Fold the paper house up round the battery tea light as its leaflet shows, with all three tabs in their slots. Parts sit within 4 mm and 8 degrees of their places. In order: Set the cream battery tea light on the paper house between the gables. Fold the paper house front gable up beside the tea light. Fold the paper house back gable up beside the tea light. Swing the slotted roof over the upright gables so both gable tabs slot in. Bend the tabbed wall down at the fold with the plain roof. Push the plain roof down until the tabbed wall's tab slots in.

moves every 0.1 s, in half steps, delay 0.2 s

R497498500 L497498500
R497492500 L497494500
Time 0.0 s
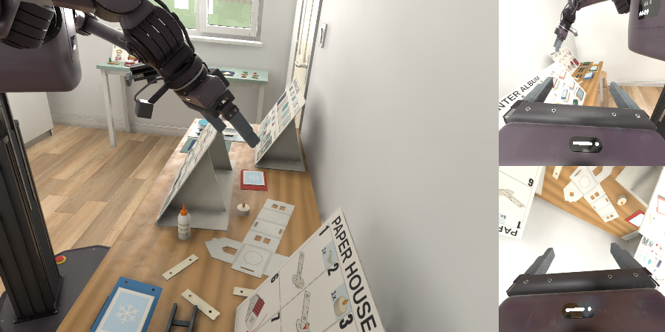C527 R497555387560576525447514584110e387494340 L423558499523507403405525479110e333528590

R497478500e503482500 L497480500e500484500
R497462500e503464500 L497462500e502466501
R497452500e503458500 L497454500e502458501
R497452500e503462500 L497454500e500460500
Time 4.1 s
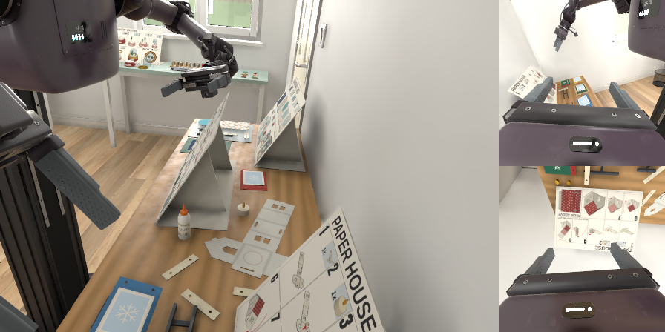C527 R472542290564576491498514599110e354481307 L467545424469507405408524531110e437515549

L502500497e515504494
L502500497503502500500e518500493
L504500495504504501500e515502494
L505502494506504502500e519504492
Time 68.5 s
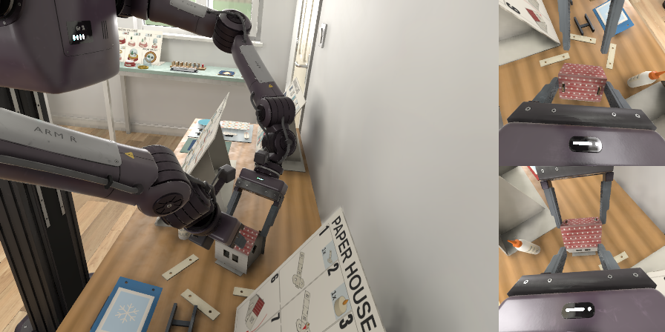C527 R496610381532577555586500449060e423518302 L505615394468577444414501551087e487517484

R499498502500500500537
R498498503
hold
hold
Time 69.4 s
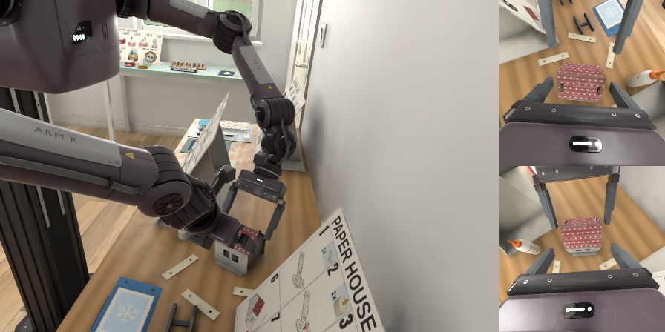C527 R496610381532577555586501449110e423518302 L505615394468577445414500551110e486517484

R489452489 L505434516
R490448487 L503428510
R490450487e483474489 L501430506
R491460488 L499444502
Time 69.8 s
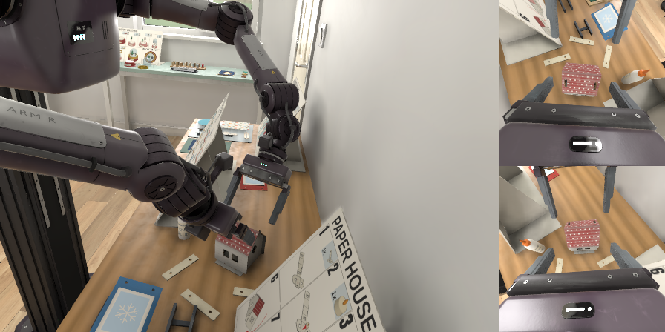C527 R495602378533577555586500449110e419514299 L507605398468577444414501551110e487511489

R493472492 L497462500
R497486498 L498480503
hold
hold
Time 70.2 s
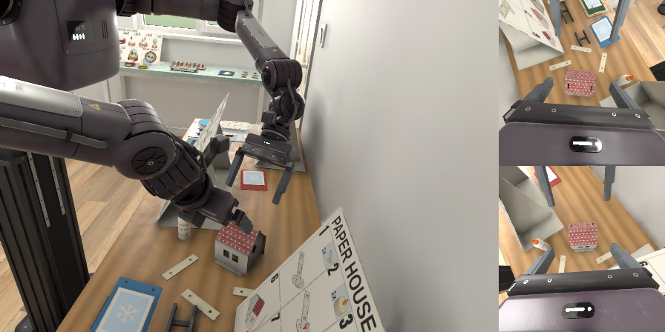C527 R493593376532577555586500449110e414509297 L507593398468577444414501551110e487504493

L497500500
hold
hold
hold
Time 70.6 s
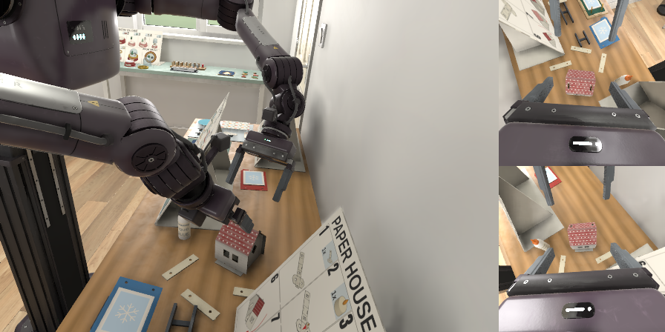C527 R493593375532577555586500449110e414509297 L507592398468577445414500551110e487504493

hold
hold
hold
hold
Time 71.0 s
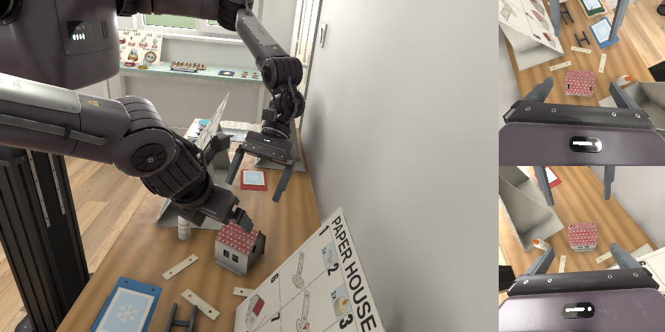C527 R493593375532577555586500449110e414509297 L507592398468577445414500551110e487504493

hold
hold
hold
hold
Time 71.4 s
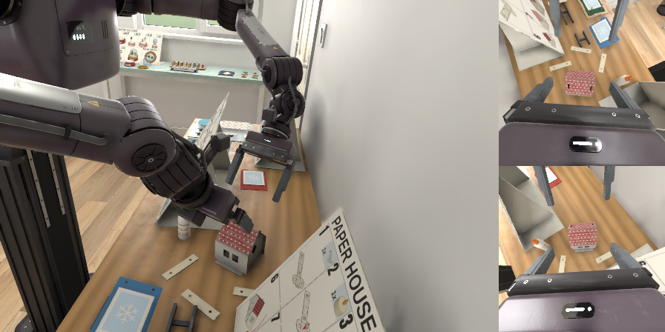C527 R493593375532577555586500449110e414509297 L507592398468577445414500551110e487504493

done
